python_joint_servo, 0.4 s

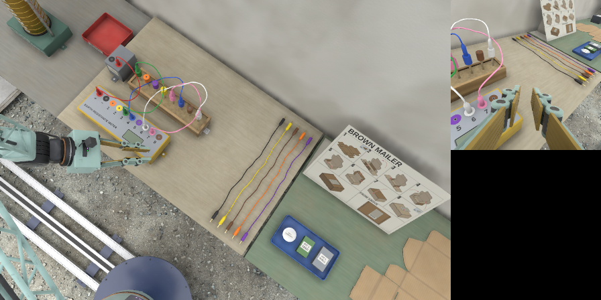R joints -58 48 127 -73 56 -5, 538 315 161, 58 -58 -58, -71 -70 -1, 24. Torso joints 155. Camera 419 0 1282, 26 8 -96, 58 -81 9
arm.servo_j([-1.020, 0.845, 2.214, -1.278, 0.978, -0.084])
arm.gripper.move(0.024)
torso.move(0.155)

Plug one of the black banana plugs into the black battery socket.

arm.servo_j([-0.821, 0.890, 1.983, -0.766, 1.144, -0.224])
